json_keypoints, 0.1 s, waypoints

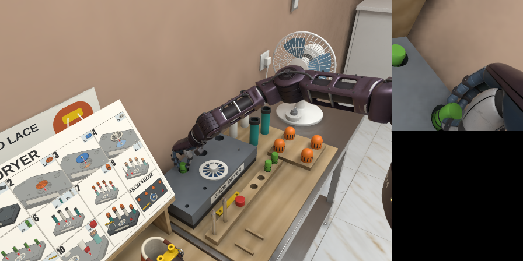R 666 -209 105, 4 2 -100, 100 -8 4, 17, tips 13 25 104, 20 54 105, 4 55 105, -8 36 46, -19 36 42. Base. Camera 322 514 794, 30 -77 -57, -95 -31 -8
{"arm": {"points": [660.5, -211.1, 224.8, 647.4, -207.5, 104.1, 684.3, -210.4, 105.7], "thumb": [12.9, 24.5, 104.0], "index": [20.3, 53.6, 105.3], "middle": [4.5, 54.7, 104.8], "ring": [-8.1, 36.2, 46.5], "little": [-18.5, 35.5, 42.3]}, "base": [0.0, 0.0, 0.000]}

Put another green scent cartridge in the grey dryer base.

{"arm": {"points": [661.5, -210.5, 213.7, 653.6, -208.2, 93.4, 676.9, -210.1, 94.2], "thumb": [13.6, 38.3, 99.8], "index": [19.0, 46.2, 102.7], "middle": [5.2, 48.3, 102.6], "ring": [-8.2, 36.3, 46.3], "little": [-18.2, 35.1, 42.8]}, "base": [-0.1, -0.1, 0.000]}
